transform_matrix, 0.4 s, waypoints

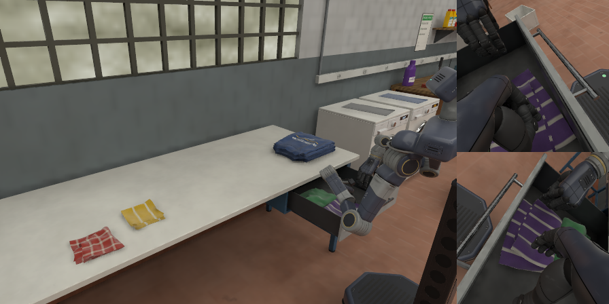R 338 -131 785, -2 -21 -98, 8 97 -21, 83, tips 15 -3 125, 21 95 126, 4 95 125, -12 96 122, -27 97 106. L 325 79 727, -26 0 -97, 0 100 0, 0, tips 21 -44 80, 17 -47 124, 6 -43 75, -10 -40 66, -22 -39 59. Base. Camera -355 1397 1611, 72 -57 -40, -62 -79 0
right matrix: -0.997 0.079 -0.020 0.338 0.081 0.974 -0.212 -0.131 0.003 -0.213 -0.977 0.785; gripper: 0.083; thumb: 0.015 -0.003 0.125; index: 0.021 0.095 0.126; middle: 0.004 0.095 0.125; ring: -0.012 0.096 0.122; little: -0.027 0.097 0.106
left matrix: -0.966 -0.001 -0.260 0.325 0.000 1.000 -0.003 0.079 0.260 -0.003 -0.966 0.727; gripper: 0.000; thumb: 0.021 -0.044 0.080; index: 0.017 -0.047 0.124; middle: 0.006 -0.043 0.075; ring: -0.010 -0.040 0.066; little: -0.022 -0.039 0.059
base: 0.000 0.000 0.000

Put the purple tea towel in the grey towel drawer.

right matrix: -0.997 0.079 -0.018 0.338 0.081 0.975 -0.209 -0.080 0.001 -0.209 -0.978 0.712; index: 0.021 0.096 0.126; middle: 0.004 0.096 0.125
left matrix: -0.965 -0.002 -0.261 0.314 -0.001 1.000 -0.001 0.085 0.261 -0.001 -0.965 0.683; index: 0.017 -0.048 0.125; little: -0.022 -0.038 0.060
